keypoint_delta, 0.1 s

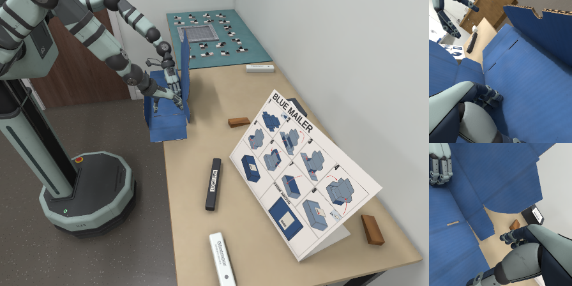R -180 615 791, 0 100 -1, 91 1 42, 80, tips 21 -2 105, 18 87 105, 3 93 105, -11 93 102. L -201 717 1052, 1 100 -1, -40 1 92, 67, tips 12 2 104, 17 -78 105, 4 -77 104, -11 -79 102. Base. Camera 1511, 1 71 70, 100 -1 0

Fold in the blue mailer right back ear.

R501501500496499498504500502t492495499i500499500m500497500r500497501 L499510501499498498496501507t501496501i500500500m500500500r500500500 B500500500
